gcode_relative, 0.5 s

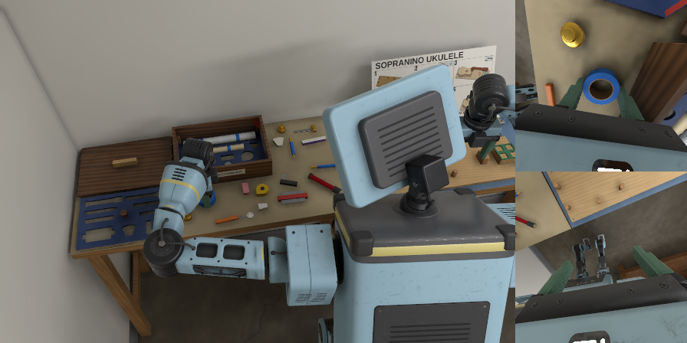R 322 -174 272, 0 0 -100, 0 -100 0, 110. L 403 521 22, -2 0 -100, 99 13 -2, 59. Base. Camera -424 351 1183, 62 0 -79, -3 -100 -3

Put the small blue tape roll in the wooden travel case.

T2 G91 G1 X11.2 Y4.7 Z61.4 A0.0 B0.0 C0.0 S53.8
